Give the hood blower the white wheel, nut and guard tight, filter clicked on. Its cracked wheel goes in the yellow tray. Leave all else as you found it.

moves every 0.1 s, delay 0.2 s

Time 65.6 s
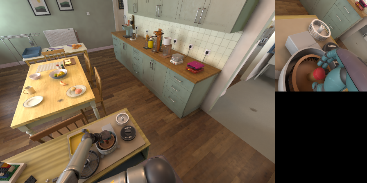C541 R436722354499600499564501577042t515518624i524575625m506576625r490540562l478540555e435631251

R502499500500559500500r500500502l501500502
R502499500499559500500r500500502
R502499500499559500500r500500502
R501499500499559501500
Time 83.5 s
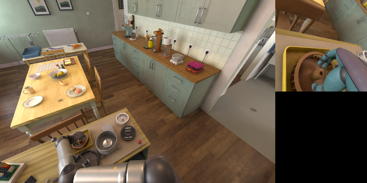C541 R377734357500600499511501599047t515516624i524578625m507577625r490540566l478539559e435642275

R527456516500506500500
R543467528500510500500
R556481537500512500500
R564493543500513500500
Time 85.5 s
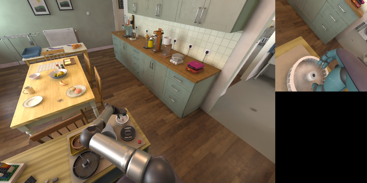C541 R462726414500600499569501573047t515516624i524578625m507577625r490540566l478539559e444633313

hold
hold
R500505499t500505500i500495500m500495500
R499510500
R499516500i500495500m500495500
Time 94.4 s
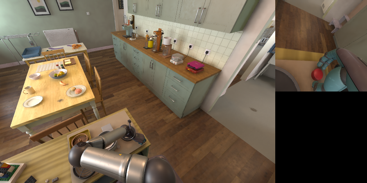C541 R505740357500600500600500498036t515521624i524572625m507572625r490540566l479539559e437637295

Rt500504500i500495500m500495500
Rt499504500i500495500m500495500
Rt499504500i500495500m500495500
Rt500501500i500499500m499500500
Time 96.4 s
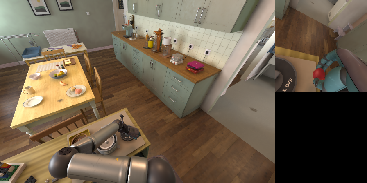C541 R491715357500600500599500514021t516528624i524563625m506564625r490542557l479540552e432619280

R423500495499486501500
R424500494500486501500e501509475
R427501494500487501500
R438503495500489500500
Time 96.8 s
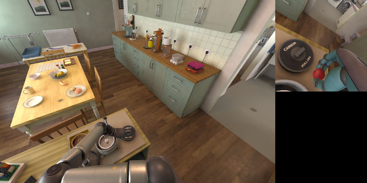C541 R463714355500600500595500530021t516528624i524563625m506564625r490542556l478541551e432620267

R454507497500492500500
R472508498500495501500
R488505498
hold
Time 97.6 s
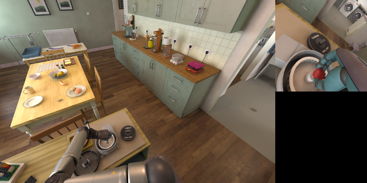C541 R436717354500600500589500545021t516528624i524563625m506564625r490542556l478541551e433625262

R501513500
R502512500
R502508500
hold
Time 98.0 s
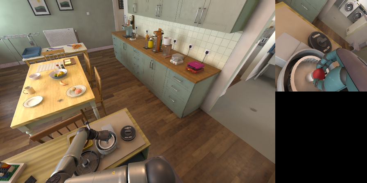C541 R436720354500600500589500545021t516528624i524563625m506564625r490542556l478541551e433626263

hold
R501501499500513500500
R501501499500527500500
R501501500500545500500
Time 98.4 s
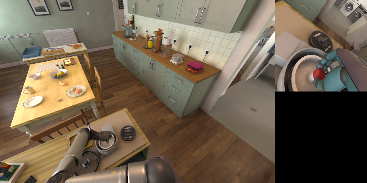C541 R436722354500600500589500545021t516528624i524563625m506564625r490542556l478541551e433628263

R501501500499555500500
R501501500499562501500
R501501499499564501500
R501501499500565501500
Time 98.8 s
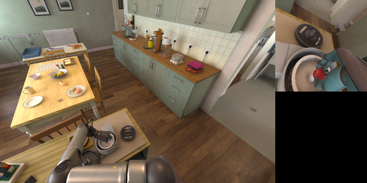C541 R436722354500600501600500502021t515528624i524563625m506564625r490542556l478541551e433630276

R501501499499565500500
R501501499499565500500
R501501500499565501500
R501501500500565501500
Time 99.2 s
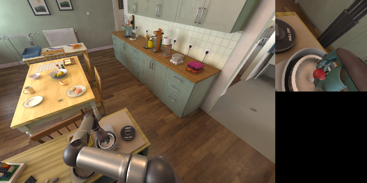C541 R436722353500600501572501430021t515528624i524563625m506564625r490542556l478541551e436628296

R501501500500565501500
R501501500500565501500
R501501500500566501500
R501501500500566500500e502477502
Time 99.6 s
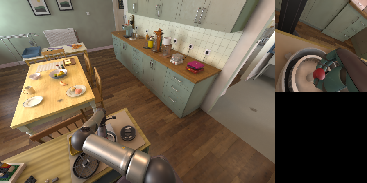C541 R436722353500600501501501400021t515528624i524563625m506564625r490542556l478541551e440623308

R501500500500565500500
R501501500500565500500
R501501500500565501500
R501501500500565500500t501525491m500490496r500501500l500501500e497473483
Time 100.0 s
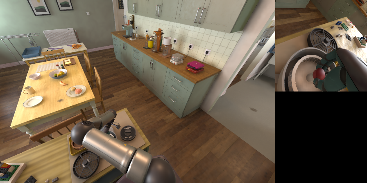C541 R436722353500600500429500430021t515528624i524563625m506564625r490542556l478541551e441614309

R501500500500565500500
R501500500500565500500e494478472
R502500500501565500500
R502500500501565500500e491483458
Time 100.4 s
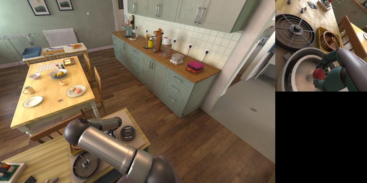C541 R436722353500600500400500501021t515527624i523563625m507563624r490543556l478542551e440604305

R502500500500565499500
R503500500500565500500e490495449
R503500500500566500500
R503501500500566500500
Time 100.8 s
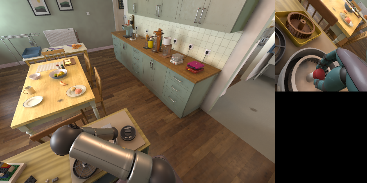C541 R436722354500600500431500572021t514527624i523562625m507563624r490543556l478542551e438597292

R503501499500566499500
R502501499500565500500e492530458
R502500499500565500500
R502500499500565500500t504526492m499490497
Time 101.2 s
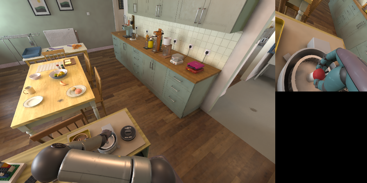C541 R436722354500600500504500600021t514527624i523562625m507563624r490543556l478542551e435600275

R502501499500565499500
R502501499499565499500
R502501499499565500500
R501501499499565500500
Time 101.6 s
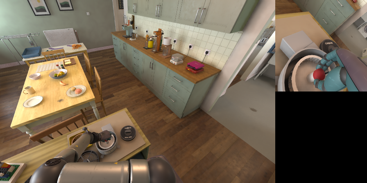C541 R436722354499600500574500567021t514527624i523562625m506564625r490543556l478542551e433610270

R501501499499563500500
R501500499499556500500
R501501499499545500500
R501501499499528500500
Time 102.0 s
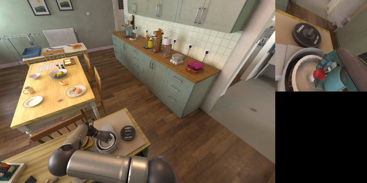C541 R436722354500600501600500495021t514528624i523563625m506564625r490543556l478542551e433617286

hold
R501500499500504501500
hold
hold
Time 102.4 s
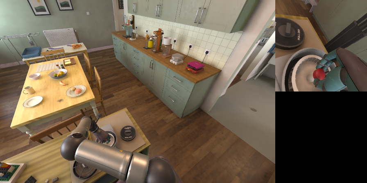C541 R436722353500600500590500456021t514528624i524563625m506564625r490543556l478542551e436619297

Rt503519494i499490497m500492497
R500500499t501507499i500497499m500497499
R500500499500499500500t500499500i500501500m500501500
R500500500500497500500t500497500i499503500m500503500
R500500500500486500500t500495500i499505500m500505500
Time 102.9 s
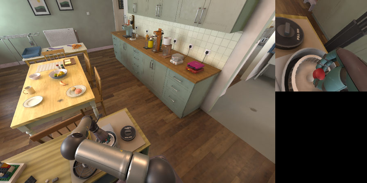C541 R436722353500600500589500455022t515527625i524564626m506564625r490543556l478542551e436619297

R501500500500473501500t500491500i499511500m500510500r500498503l501498502
R501499499500456500500t500494500i500511500m500510500r500497504l500499503e491496458
R501498499500445500500i500506500m500505500r500498507l500499504
R501498499501438500500i500501500l500499503
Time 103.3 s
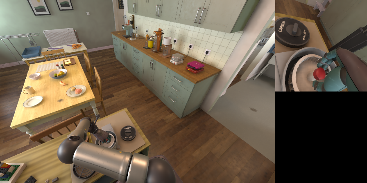C541 R436723353499600500597500475037t515520625i523572626m506572625r490542558l478541552e435618293

R502498500501436500500i500498500r500500504l501498504
R502499500501436500500m500499500r500500502
R502499500501436499500t500501500r500500502l501499503
R501499499501436500500r500500502
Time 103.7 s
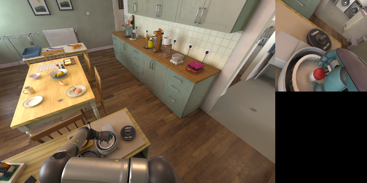C541 R436722354499600499588501547042t515518624i523575626m506575625r490540564l478539557e433614276

R501499499501436500500
R502499499500436500500
R502499500500436500500
R501499500500435500500e509477551
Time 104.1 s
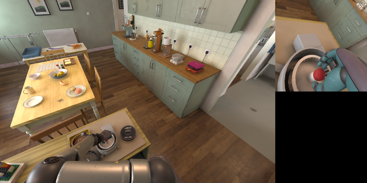C541 R436722354500600499528500596040t515519624i523574626m506575625r490540566l479539559e434605269

R501499498500435501500
R501499497500436501500
R501499497499436502500e513502555
R501499498499436501500
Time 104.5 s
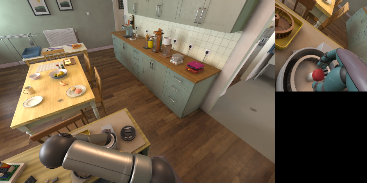C541 R436722354502600500451500587040t515519624i523574626m506575625r490540566l479539559e437596285

R502500499499436501500e511515544
R503499500499436501500
R504500500499436500500e506525529
R504500500499436500500e504526522
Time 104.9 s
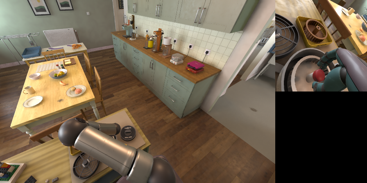C541 R435722353501600501404500526040t515519624i523574626m506575625r490540566l479539559e441598301

R504500500499436499500e502530517
R503499501499436500500e501531513
R503499501499436500500
R503500501499436500500
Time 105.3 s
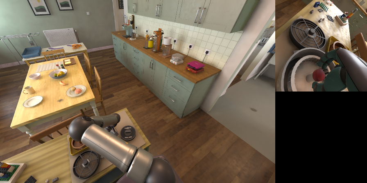C541 R436722353500600501414501450040t515519624i523574626m506575625r490540566l479539559e443607310

R502500500500436500500
R502499500500437500500
R501499500500437500500
R501499500500437499500
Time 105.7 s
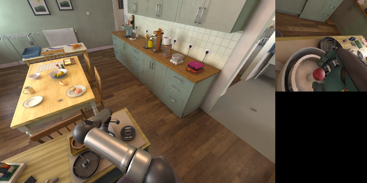C541 R436722353499600500476500403040t515519624i523574626m506575625r490540566l479539559e442617311

R501500500500436499500
R501499499500436500500
R501499500500437500500
R500499500500437500500
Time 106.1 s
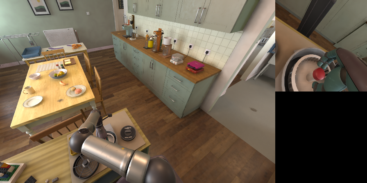C541 R436722353500600500552500415040t515519624i523574626m506575625r490540566l479539559e439624304

R501500500501437500500
R501500499501436500500
R502499499501437500500
R502498499500445500500
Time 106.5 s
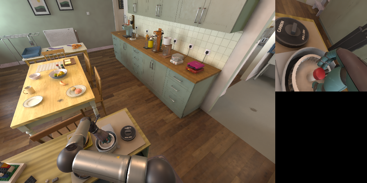C541 R436722353499600500597500476040t515519624i523574626m506575625r490540566l479539559e434626288

R502498500500456500500
R501499500501473500500
hold
hold
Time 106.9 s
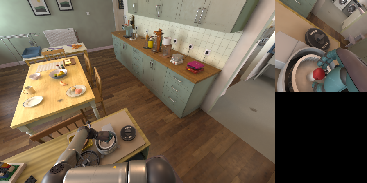C541 R436722354500600499592501540040t515519624i523574626m506575625r490540566l479539559e432623270

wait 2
R502499499500500500500
Rt500505500i500494500m500495500
hold
R501500500500501500500t500505500i500494500m500495500
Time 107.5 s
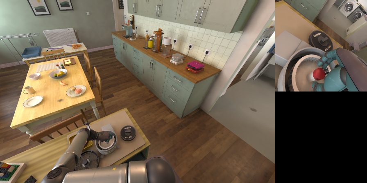C541 R436722354500600500589500545040t515519624i523574626m506575625r490540566l479539559e432623266

Rt500505500i500494500m500495500
R502500500500502500500t500504500i500494500m500495500
Rt500505500i500494500m500495500
Rt500500499i500499500m500495500
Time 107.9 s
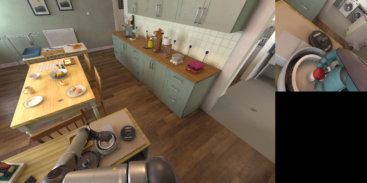C541 R436722354500600500589500545027t515525625i524567626m506568625r490540566l479539559e432623266

R501499499500501501500t500502499i500497499m500499499
R501499499500508501500t501512497i499492498m500496498r500500499l500501499
R501499499500520501500t502521494i498488496m500492496r500500497l500501498
R501499500500535500500t502523493i498486496m499489496l501500497
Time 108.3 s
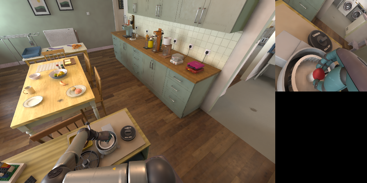C541 R436722354500600500590500543025t515525624i524565626m506565626r490540566l479539559e432623267

R501499500500549500500t502523493r500500497l501501497
R501499500500559500500r500500497
R501499500499563500500t502524492i497486495m500489496r500500497l500500498
R501499500499564500500t503525491m500489495r500500497l500500498
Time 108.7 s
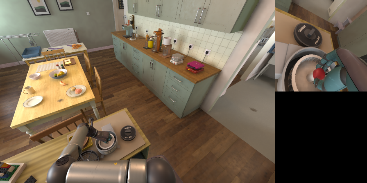C541 R436722354500600501600500499021t515528624i524564626m506564625r490540563l479540556e432625276

R501499500499564501500r500500497l500500498
R501499499500564501500i498485495l500501498
R501499499500564501500r500501497l500501498
R501499499500564501500
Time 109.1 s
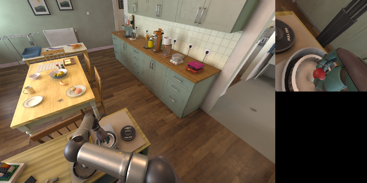C541 R436722353500600500569500428021t515528624i524564626m506564625r490540559l479540553e436626297

R501499500500564501500
R501499500500564501500
R501499500500563501500r499501499l500501499
R501499499500563500500
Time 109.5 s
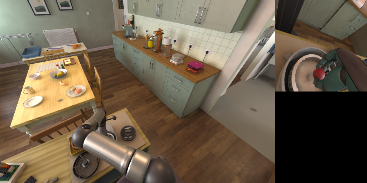C541 R436722353500600501497501400021t515528624i525564626m506564625r490541557l479541552e441621309

R501499499500564500500e502475499
R501499499500564501500
R501499500500563501500
R501499500500563501500e499474488
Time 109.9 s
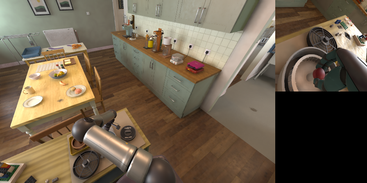C541 R436722353501600500427501432021t515528624i525564626m506564625r490542556l478542551e443612311

R501499500500563500500
R500499500500564500500
R501499500501564500500e493479469
R501499500501563500500
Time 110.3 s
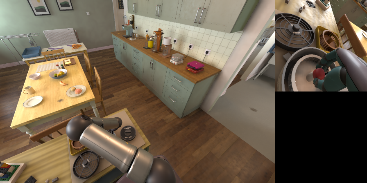C541 R436723353500600500400500504021t515528624i524564626m506564625r490542556l478542551e442603308

R501499500501563500500e488489454
R501499500501563500500
R501499500501564499500e486503440
R501499500500564499500
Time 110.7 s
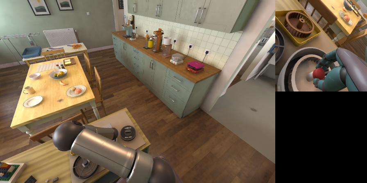C541 R436723354500600499433500574021t515528624i524563626m506563625r490542556l478542551e440596297

R501499500500564500500
R500499500500564500500e489533444
R500499499501563500500t501526491m500491497r500501500e491539458
R500499499501563499500
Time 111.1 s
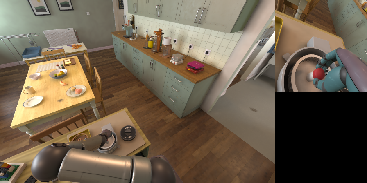C541 R437722354500600499506501600021t516527624i524563626m506563624r490542556l478542551e436598277

R500499500500563499500
R500499500500564499500
R501499500500564500500
R501499500500564500500
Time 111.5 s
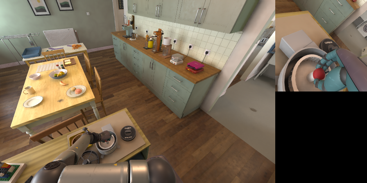C541 R436723354499600500575501566021t514528624i524563626m506564625r490543556l478542551e433611268

R501499500499563500500
R501499500499558500500
R501499500499550500500
R501499500499536500500t504525491m500489495
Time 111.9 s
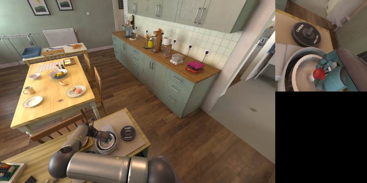C541 R436723353500600501600500493021t514528624i525563626m506564625r490543556l478542551e433619282

hold
R501499500500507500500
hold
hold
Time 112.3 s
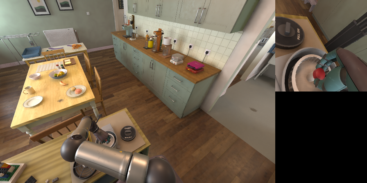C541 R436723353500600500589500455021t514528624i525564626m506564625r490543556l478542551e436621295

hold
R501499500500499501500t502513497i498492498m500494498
Rt501500500i500499500m500499500
Rt500498500i500502500m500502500
R501499500500497500500t500496500i500504500m500504500
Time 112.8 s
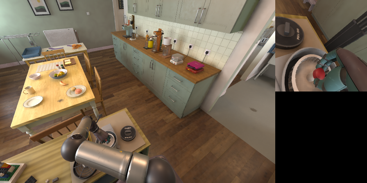C541 R436723353500600500589500455022t515528624i525564626m507565625r490543556l478542551e436621296

R501499500500486500500t500491499i500511499m500510499r500499502l500499501
R501499500500472500500t500492500i499511499m500510500r500499504l501497503
R501499499500456500500t500495500i499507499m500506500l500499504
R502499499500445500500t500499500i499501500m500501500r500499506l500499503e492493447
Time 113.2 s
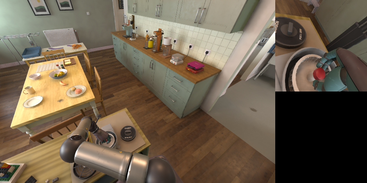C541 R436723353500600500593500464036t515521624i525572626m507572625r490542557l478541551e435620295

R502499499500439500500t500501500l500499506
R502499500501436500500r500499505
R501498500501436500500i500499500r500500502l501500504
R501498500501435500500r500500502
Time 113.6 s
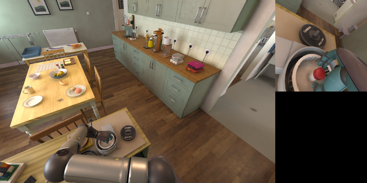C541 R436722354499600499596501529042t515519624i524575625m507575625r490541563l478539557e433616279

R501499499501436500500
R502499500501436500500
R502499500501436500500
R502499500501435500500
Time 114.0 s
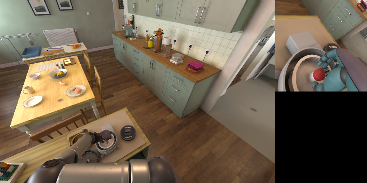C541 R436721354500600499547501588041t515519624i524575625m507575625r490540566l479539560e433607268

R501499499500435500500e511472559
R501499498500436501500
R500499497499436501500
R501500497499436502500e517498560
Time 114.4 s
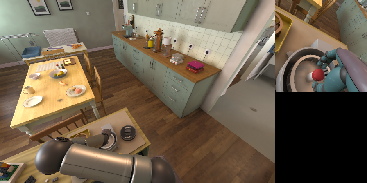C541 R436722354502600500469500595041t515519624i524575625m507575625r490540566l479539560e436597281

R501499498499435502500
R502499499499436501500e514513545
R503499499499436500500
R504499499499436500500e506523527
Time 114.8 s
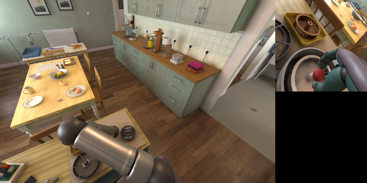C541 R435722353501600501411500545041t515519624i524575625m507575625r490540566l479539560e442595301

R504499500499436500500e504526522
R504500500499436500500e502529517
R503500501499436500500e500530511
R503500500499436499500
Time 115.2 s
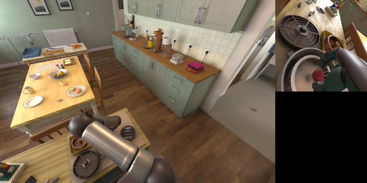C541 R436723353500600501405500468041t515519624i524575625m507575625r490540566l479539560e444602311

R503499500499436499500
R502499500500436500500
R502499501500436500500
R501500500500437500500
